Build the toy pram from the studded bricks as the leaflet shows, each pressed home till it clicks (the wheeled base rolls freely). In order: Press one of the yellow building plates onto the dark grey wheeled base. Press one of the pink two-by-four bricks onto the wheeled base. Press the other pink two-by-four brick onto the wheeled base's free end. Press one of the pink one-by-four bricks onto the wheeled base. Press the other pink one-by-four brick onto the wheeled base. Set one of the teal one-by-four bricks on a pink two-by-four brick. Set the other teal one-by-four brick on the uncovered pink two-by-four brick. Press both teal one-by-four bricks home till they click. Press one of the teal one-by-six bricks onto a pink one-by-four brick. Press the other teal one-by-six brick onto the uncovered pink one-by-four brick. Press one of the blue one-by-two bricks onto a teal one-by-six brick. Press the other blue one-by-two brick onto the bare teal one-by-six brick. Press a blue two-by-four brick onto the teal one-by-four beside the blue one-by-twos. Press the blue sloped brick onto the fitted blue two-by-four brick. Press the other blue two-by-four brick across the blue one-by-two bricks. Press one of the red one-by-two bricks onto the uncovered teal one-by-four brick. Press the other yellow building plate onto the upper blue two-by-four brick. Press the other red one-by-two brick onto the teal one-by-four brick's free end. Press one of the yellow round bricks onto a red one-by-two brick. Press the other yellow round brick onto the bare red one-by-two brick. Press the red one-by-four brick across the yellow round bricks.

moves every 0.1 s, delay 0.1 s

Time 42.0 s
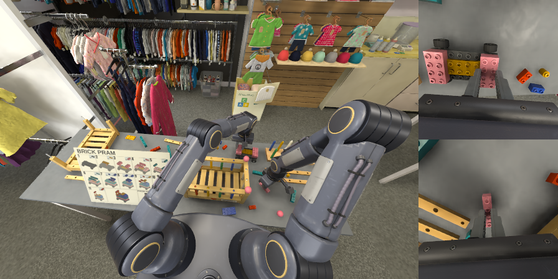C551 R573687320500600500414500449009e577553299 L546678376500600500403499523025e496588324

hold
hold
hold
hold
R499491501 L498507499500500501510
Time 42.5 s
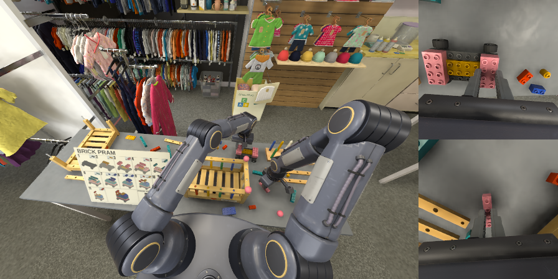C551 R573687320500600500414500449009e577553300 L546679376500600500403500523025e496588325

R499481502500499500500 L498503499
R498468505500497500500 L498501499
R496458509500496500500 L499499499500500500500
R493453520500492500500 L499497499
R491457532500487500500 L498494499
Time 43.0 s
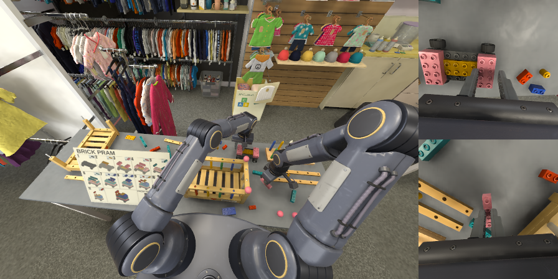C551 R573677322500600500415500447009e579546288 L545679375499600500403499523035e496588324

R488469544500482500500 L495489500500499500500
R486481553500478500500 L489484502500497500487
R484493556500477500500 L474480507500491500500
R485500556501478500500 L459480510500486500500
R485507556501478500500 L448483511500482500500
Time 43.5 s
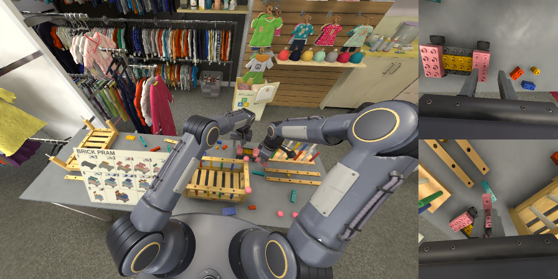C551 R567661346500600499437499422009e578547291 L540673377499600500401499517035e492582324

R485512555501477500500 L441487510500479500500
R486516550501479500500 L437491509500478500500
R488518543501483500500 L437492507500477500500
R492516530501488500500 L439493503500477500500
R495512520501492500500 L436493502500477500500
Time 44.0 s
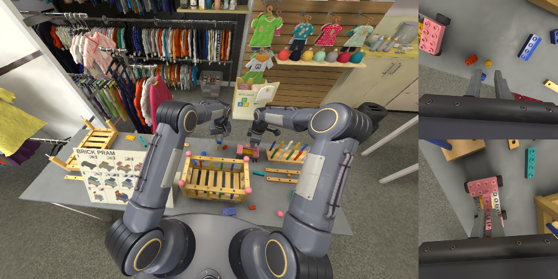C551 R560667372500600499470499405009e576564310 L511667382500600500402500481022e476569324

R497505509501496500500 L437495498500478500500
L436496496500477500500
L437497493500476501500
L437499490500476501500
L439501487500477500500
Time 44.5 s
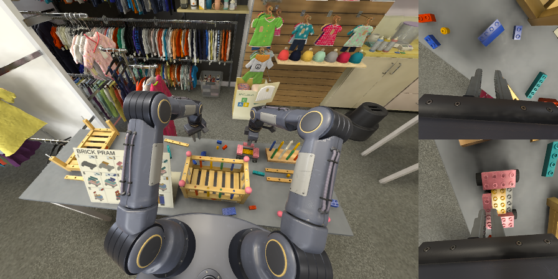C551 R559671378500600500477500403009e575569314 L479665382500600500419500442022e460559321

L440502485500477500500
L440503482500477500500
L440504479500477500500
L442506476500477500500
L443507474500478500500
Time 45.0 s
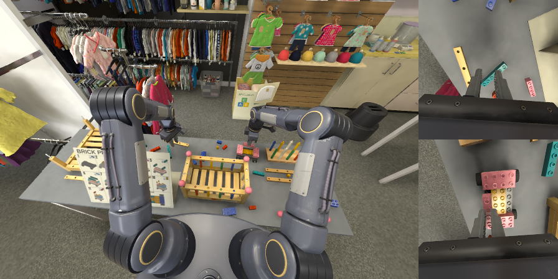C551 R559671378500600500477500403009e575569314 L447666374500600500449500414022e446554316

L446508472500479500500
L447511470500479501500
L455517472500482501500
L465522477500486500500
R501500499 L478524485500491500500
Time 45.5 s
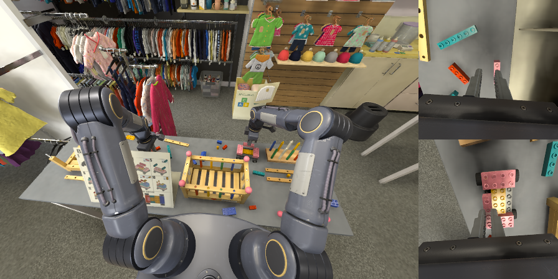C551 R559671378500600500477500403009e575569314 L420672360500600500485500401022e435552313

L490520493500496500500
L497512497
hold
hold
hold
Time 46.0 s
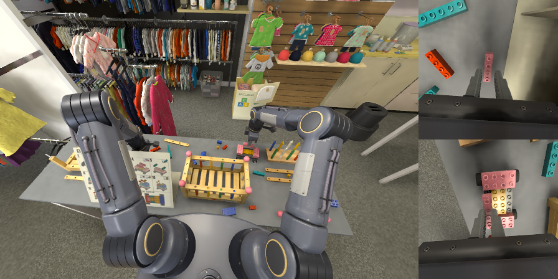C551 R559671378500600500477500403009e575569314 L413681356500600500493500400022e431557316

hold
hold
L502499500
R501499499
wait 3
R501502499501500506500 L499506498
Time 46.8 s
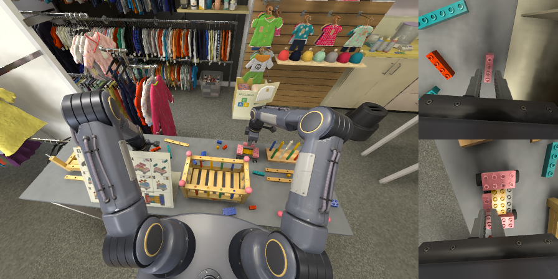C551 R559671378500600500477500403009e575569314 L414681356500600500493500400022e431557316

R503504499503500511500 L498512498
R504504499503500510500 L498515499500499500500
R501503499 L499513499500499500478
R499504499 Le496506504
R500504499 L501502499
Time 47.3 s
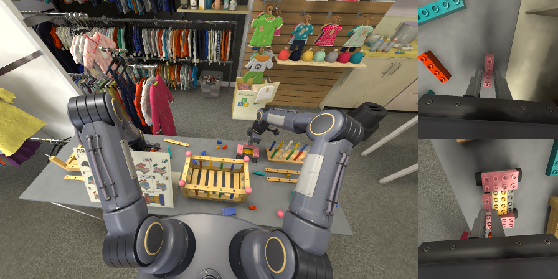C551 R560672378488599503477500403009e581570312 L413686356500600500494500400022e430560319

R503502498
R504501498500500499500
R504501498499500496500
R502501499498500493500
R501502499498500492500
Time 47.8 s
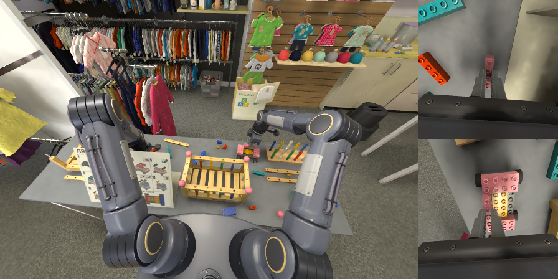C551 R561674378491600502477500403009e581571313 L413687356500600500494500400009e429561319

R501503499499500493500
R501505499499500495500
R500506499
R500506499
R501504499
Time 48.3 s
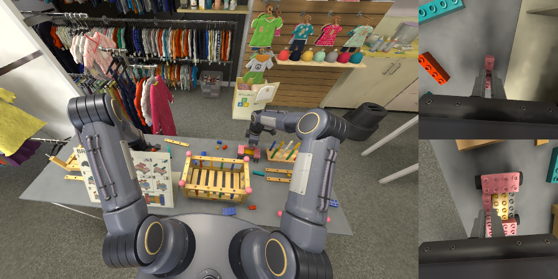C551 R562677378501600500477500403009e576572316 L413687356500600500494500400009e429561319

R501502498
R500501497
R500501498
hold
hold
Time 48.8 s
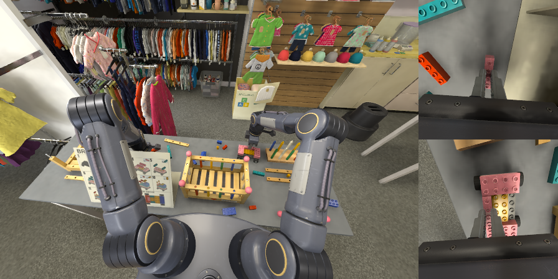C551 R562678377501600500477500403009e576572316 L413687356500600500494500400009e429561319

R500498500
R500497500499500500500
hold
hold
R501500499
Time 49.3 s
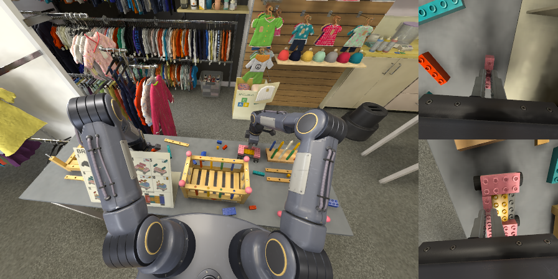C551 R562677377501600498477499403009e575573316 L413687356500600500494500400009e429561319

R501502499
R500502498
R500501498
R500501498
hold
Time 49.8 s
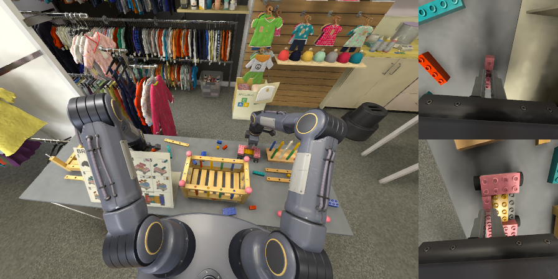C551 R562678378501600499477499403009e576573316 L413687356500600500494500400009e429561319

hold
R500505498
R500509498
hold
hold
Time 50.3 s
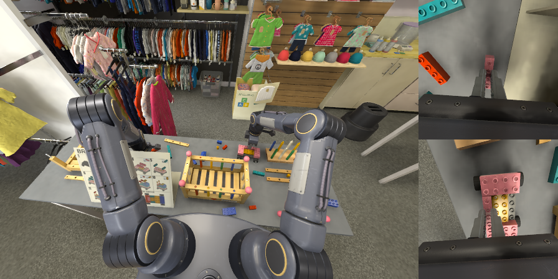C551 R561679378501600499478499403009e576573317 L413687356500600500494500400009e429561319

R502506498
hold
hold
hold
R500503499500501500510 L501490500
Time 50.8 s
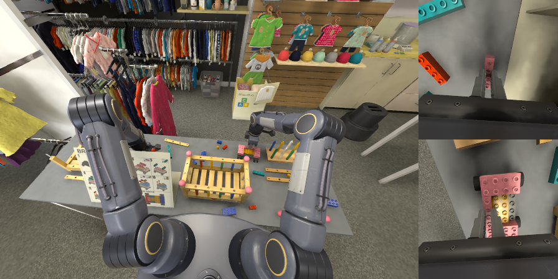C551 R562679378501600499477499403009e576574317 L414687356500600500494500400009e429561319

R500501499 L503481501
R500500499 L510471505
R500498499500500500500 L520467509500501500500
R500495499 L534471516
R501493499 L547480522500502500500
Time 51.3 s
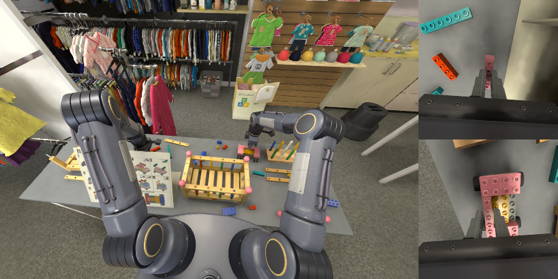C551 R561679377501600499477499403019e575573317 L417677358500600500493500400009e433555314

R503490496500502500500 L555488524
R505486492500506500509 L557490524500502500500
R512484481500514500500 L559491522500502500500
R519485471500522500500 L560492519500502500500
R525490463501527500500 L560494516500502500500
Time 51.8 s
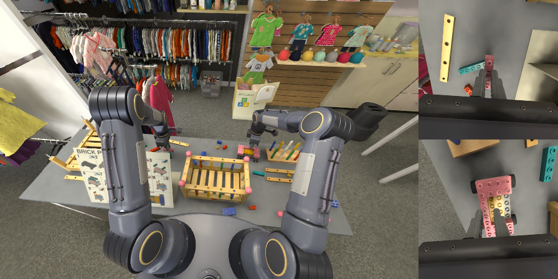C551 R564673374501600499468499405019e577568313 L445670370500600499490499400009e449554316

R527494459501530500500 L562495515501502500500
R528497457500531500500 L562497512501502500500
R528497458499531500500 L561497509500502500500
R528497458500532500500 L561498507500502499500
R528498457500532500500 L562499505500502499500
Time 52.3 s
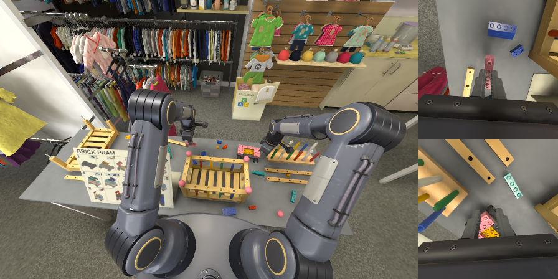C551 R577670354500600499424500435028e581555299 L476667378499600499487499401009e467558318

R528500457500531500500 L563501501
R528501458500531500500 L563501498501502500500
R528503457500532499500 L563501496501502500500
R527505457500531499500 L561501494500502500500
R527507458500531500500 L560502491500502499500
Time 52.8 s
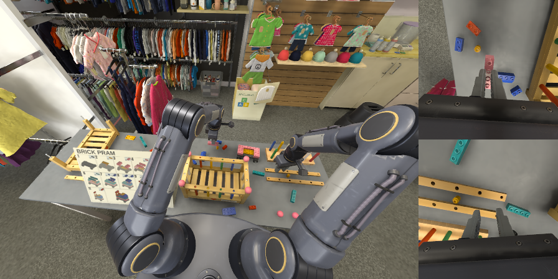C551 R592671332500600500401500487028e584548287 L509668378499600500483500401009e485566318

R527509459500531500500 L561502489500502499500
R525513462500528500500 L560501486500502499500
R521516467500524500500 L559501484500502500500
R515516475500518500500 L557502482500502500500
R509513484499512500500 L551504483500502500500
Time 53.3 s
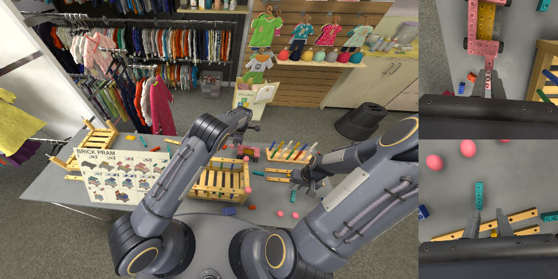C551 R605677312500600500408500538028e589547282 L541669372499600499480499402009e501577314

R504507493 L538505486
L525504490501501499500
L510502495
hold
L499499499
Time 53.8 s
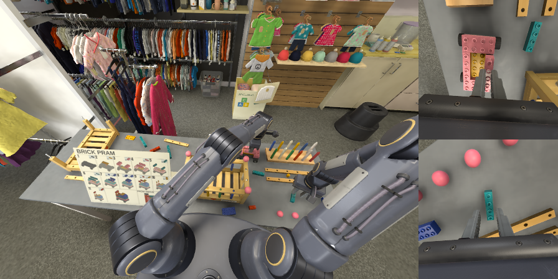C551 R608681308500600500412500548028e591549283 L559671366499600500478500402009e510586311

R499499499
hold
hold
R498499499 L498499500
L497499500
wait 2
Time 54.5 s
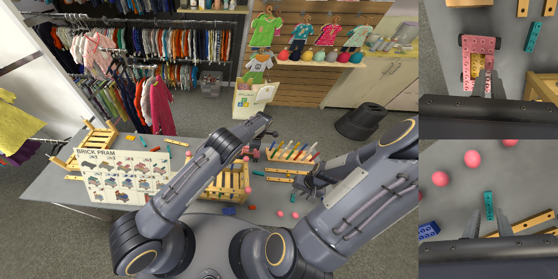C551 R607681308500600500412500548028e591549283 L559671366500600500478500402009e510586311

hold
R498504500 L497502498498500493500
R498509500 L497503498497500488500
R498513500 L497503499497499490500
R499514499501500499500 L498503499
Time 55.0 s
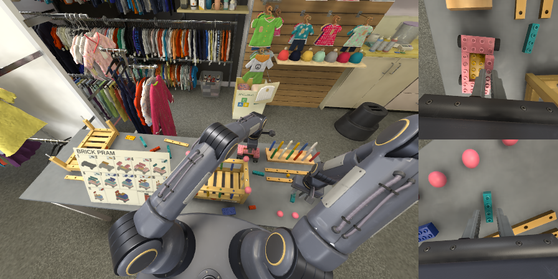C551 R607683308500600499412500548028e592551285 L558672366508600498478500402009e506582313

R500514499 L499504498
R499511499500500500479 L498504498
R499506499 L497502499
R498501498 L495500501501500501500
L495500501501500504500
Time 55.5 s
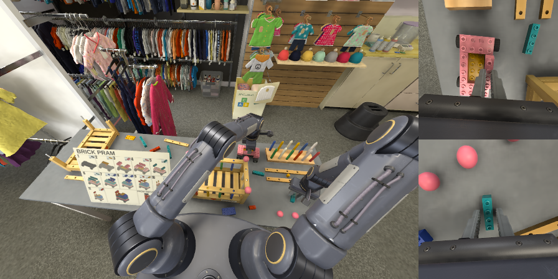C551 R607689308500600500412500548028e594555289 L557674366511599496478499402009e505582314

L497501499502500507500
L499503499502500508500
L499503499502501507500
L498505499
L498506499
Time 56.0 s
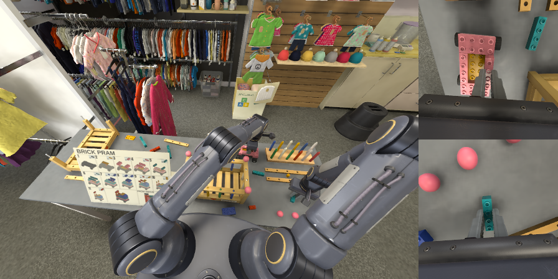C551 R607689308500600500412500548015e594555289 L556675366501600499478499402009e509586312

L498505499
L499504499
L500502500
L500501501
L499501500
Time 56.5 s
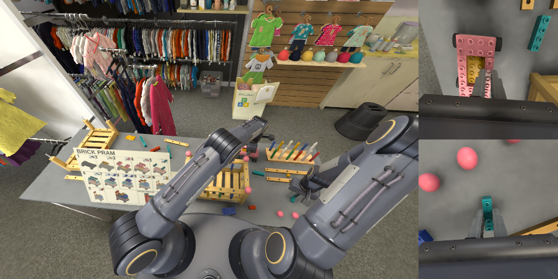C551 R607689308500600500412500548015e594555289 L557678367500600499478499402009e509588312

hold
hold
hold
hold
L498504499
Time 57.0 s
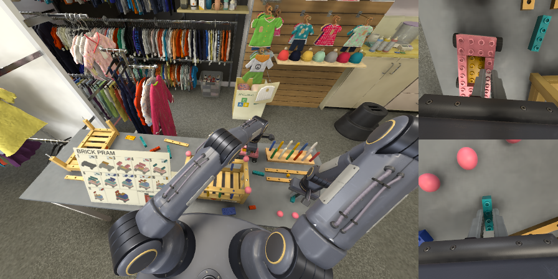C551 R607689308500600500412500548015e594555289 L557678367500600499478499402009e509588312

L498508499
L498508499
hold
hold
hold
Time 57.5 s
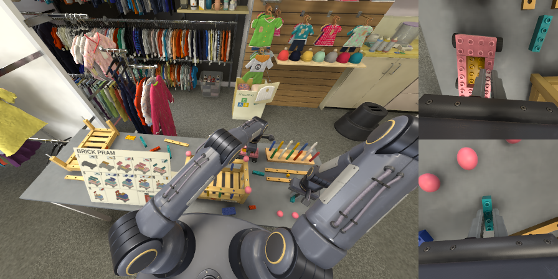C551 R607689308500600500412500548015e594555290 L557679367500600500478500403009e510589313

hold
L498503499500499500510
R499498500 L498501499
R499490500 L498500499
R498481501 L499499499
R494471507 L499496499500500500500
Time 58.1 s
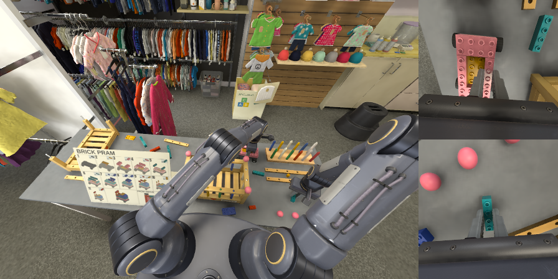C551 R607687308500600500412500548015e594554288 L556679367500600499478499402019e509588312

R489466515500498500500 L498493499
R481469530500496500500 L495489500
R475478542500495500500 L489485501500500500503
R470485550500494500500 L477482506
R468490552500493500500 L463483510
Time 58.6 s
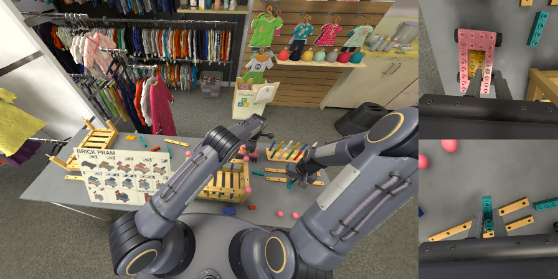C551 R599673322500600500409500543015e584546285 L554674367500600499478499402022e508585312

R467494553501493500500 L451487513
R467497553501493500500 L445492513
R467499553500493500500 L442498514
R468500553500493500500 L443503514
R470501549501494500500 L448509514
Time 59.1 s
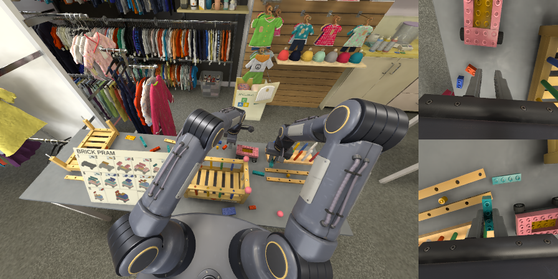C551 R582671350500600499405500531015e575552299 L528670374500600499478499402022e496572315

R472502545501494500500 L454513511
R479503532501495500500 L468514507
R486504521 L479512504
R494502510 L491506502
R498500503 L497502500
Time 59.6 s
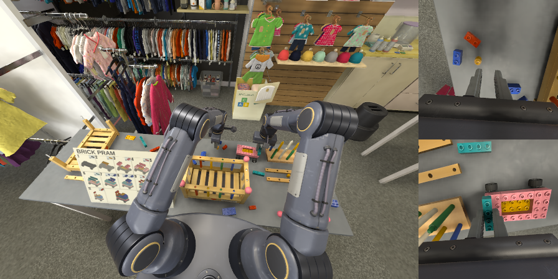C551 R572673368500600500403500523015e568561310 L510677379500600499478499402022e486571321

hold
hold
hold
L499499499501500500500
hold
R500499499
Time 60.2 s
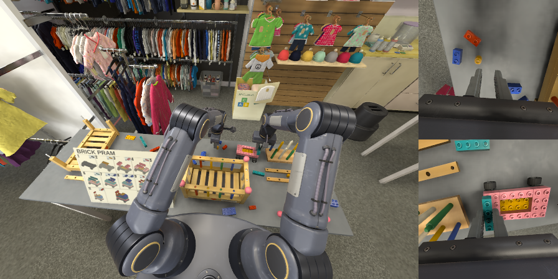C551 R572673369500600500403500523015e568561310 L510677379500600500478500402022e486571321

L500499499
hold
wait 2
R499503499500499500500
R498506499499499501500
R498506499
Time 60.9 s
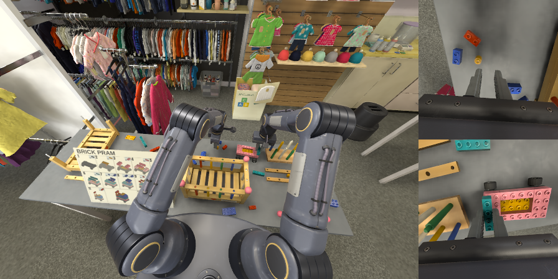C551 R572674369500600500403500522015e568562311 L510677379500600500478500402022e486571321

R499503499
R500501500
R500501500
hold
hold
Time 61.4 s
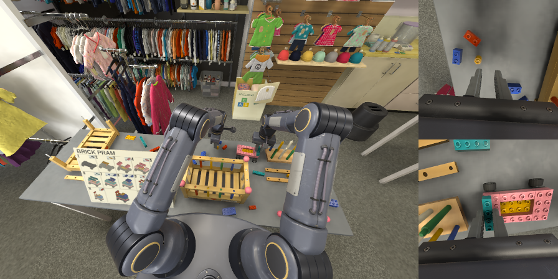C551 R572676369499600499403499522015e568563312 L510677379500600500478500402022e486571321

hold
R500500499501500500510
hold
R500499499
hold
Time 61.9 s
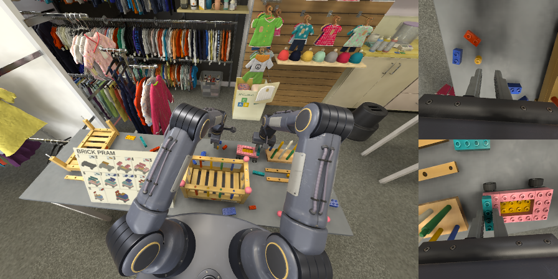C551 R572676369499600500403499522017e569563312 L510677379500600500478500402022e486571321

R499496499
R500494499
R501489497500497499500
R504484494500492500503
R508482488500483500500
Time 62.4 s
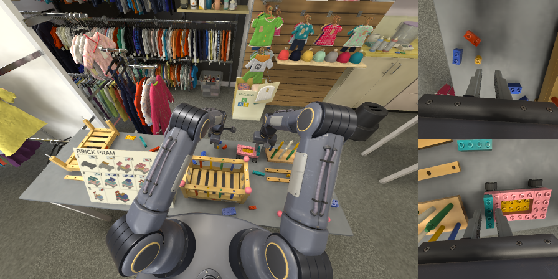C551 R572673368500600500402500519028e569562310 L510677379500600500478500402022e486571321

R512484481500475500500
R512490477500470500500
R510495477500468500500
R506500477500467500500
R503503478500468500500
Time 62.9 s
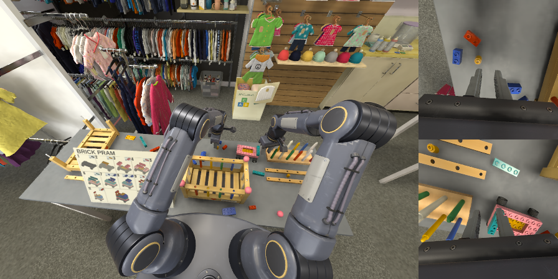C551 R577667360499600500403499477028e576555302 L510677379500600500478500402022e486571321

R500506478500468499500
R497508478501468499500
R492511478500468500500
R490514478500468500500
R487517478500468500500
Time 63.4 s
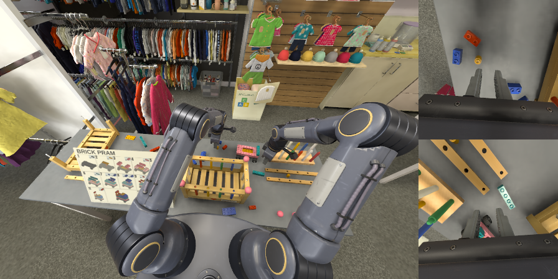C551 R576672347500600500436500423028e582553297 L510677379500600500478500402022e486571321

R485519480500470500500
R486517485500478500500
R489514489500485500500
R494507494500492500500
hold
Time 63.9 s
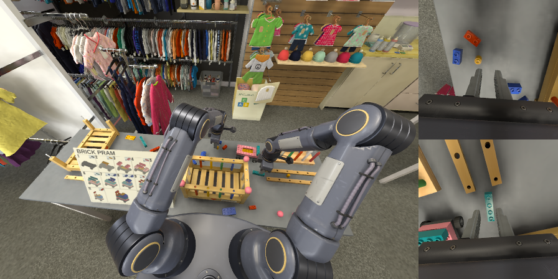C551 R570681340500600500472500404028e583556299 L510677379500600500478500402022e486571321

hold
R498504499
R497509499
R497514499
R498515500
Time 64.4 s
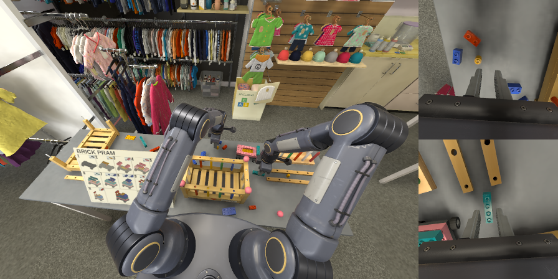C551 R570683339500600500473500404028e582557301 L510677379500600500478500402022e486571321

R499514499
R499511499500500500479
R500506499
R501502499
hold
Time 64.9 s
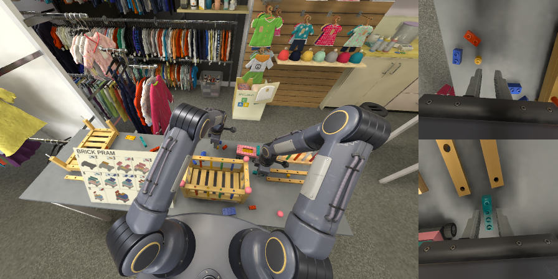C551 R569689339500600500473499404028e582561305 L510677379500600500478500402022e486571321

hold
hold
hold
hold
R499489500 L492498499500503500500
R500478501500501499500 L483497499500506500500
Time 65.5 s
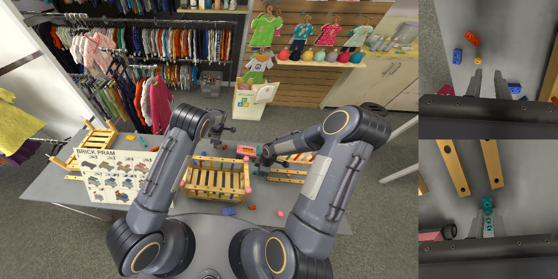C551 R570689339500600500473500404015e582561305 L510677379500600500478500402022e486571321

R501462504500503499500 L470496498500511500500
R503452509500506500500 L460495497500516500500
R506450521500513500500 L451494497500520500500
R509455532500521500500 L444493497500523500500
R507470540500528500500 L441494498500523500500
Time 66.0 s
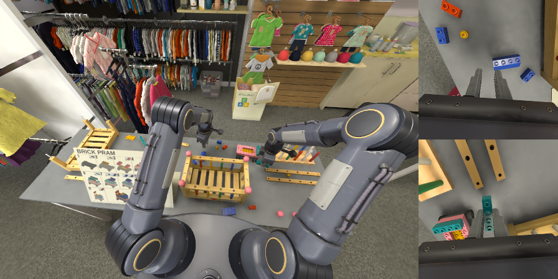C551 R572668346500600500460500408015e583552295 L491675379500600500453500412022e475565322

R504485542500533500500 L441495498500524500500
R497497540500535500500 L441497497499524500500
R491501536501535500500 L442499497499524500500e455497501
R484504530501535500500 L442503497500523500500
R477505525501534500500 L443507497500523500500
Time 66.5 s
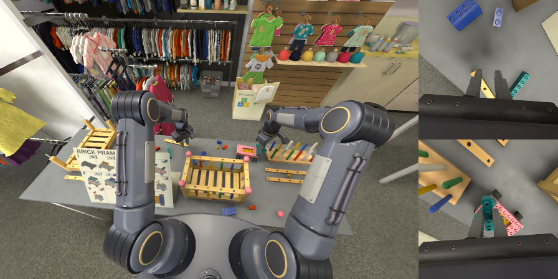C551 R572663364500600499419499441015e577556302 L464673378500600500424500436022e453560322

R469506519500534500500 L448512497500521500500
R463506514500534499500 L456515497500518500500
R458507508500533500500 L469513497500513500500
R457507504501530500500 L481509498500508500500
R465506501501523500500 L491504499
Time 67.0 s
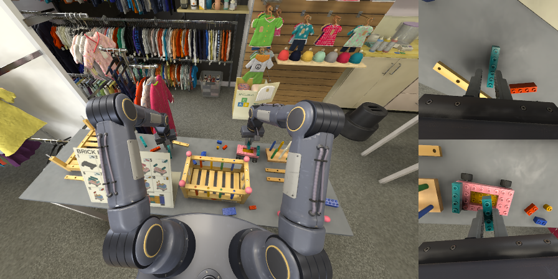C551 R554667374500600500400500504015e563561311 L439680377500600500406500466022e436564323

R476504499500515500500 L498500499500501501500
R488503499
R497500499500502501500 L501499499
hold
hold
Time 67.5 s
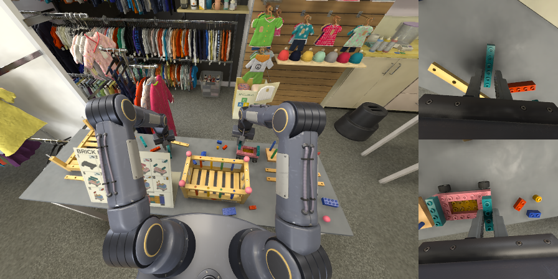C551 R545669375500600500403500523015e554562313 L438681377499600499405499468022e435565323

hold
hold
L501499499
L502499499
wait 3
R500506499 L500506499
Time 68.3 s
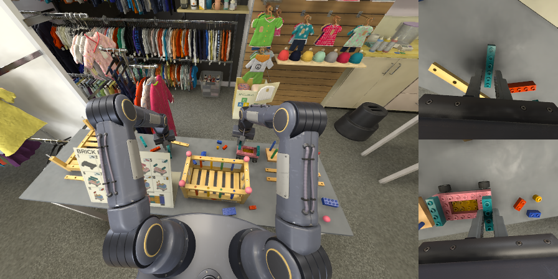C551 R545669375500600500403500522015e554562313 L438681377499600499405499468022e435565324

R499512499 L499512499
R500515499 L498514500501500499500
R500513499 L499513500501500499478
R500509498 L500508498
R500506498 L501502498
